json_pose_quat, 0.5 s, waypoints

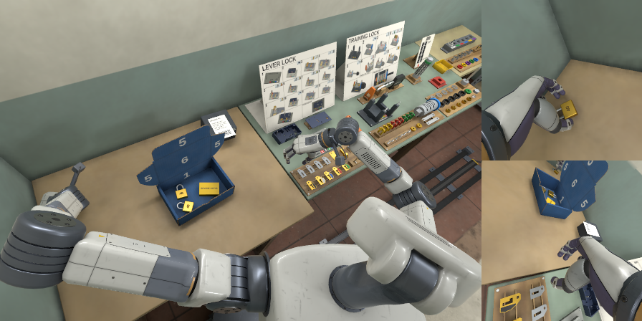R 519 -51 111, 2 1 -100, 13 99 1, 46, tips 15 16 124, 24 77 125, 6 78 125, -10 40 67, -21 39 59. L 346 738 43, 22 -2 -98, -9 -100 0, 55, tips 15 -12 124, 23 -82 126, 6 -82 125, -10 -40 66, -21 -39 59. Base. Camera -4 271 934, 52 -11 -84, -2 -99 12
{"right": {"position": [0.519, -0.051, 0.111], "rotation": [0.010, 0.064, 0.998, 0.003], "gripper": 0.046, "thumb": [0.015, 0.016, 0.124], "index": [0.024, 0.077, 0.125], "middle": [0.006, 0.078, 0.125], "ring": [-0.010, 0.040, 0.067], "little": [-0.021, 0.039, 0.059]}, "left": {"position": [0.346, 0.738, 0.043], "rotation": [0.006, 0.993, -0.046, 0.111], "gripper": 0.055, "thumb": [0.015, -0.012, 0.124], "index": [0.023, -0.082, 0.126], "middle": [0.006, -0.082, 0.125], "ring": [-0.010, -0.040, 0.066], "little": [-0.021, -0.039, 0.059]}, "base": [0.000, 0.000, 0.000]}

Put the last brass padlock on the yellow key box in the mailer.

{"right": {"gripper": 0.047, "thumb": [0.015, 0.015, 0.124], "little": [-0.020, 0.039, 0.059]}, "left": {"position": [0.346, 0.737, 0.017], "rotation": [0.007, 0.993, -0.049, 0.111], "gripper": 0.056, "thumb": [0.015, -0.011, 0.124], "little": [-0.021, -0.039, 0.060]}}
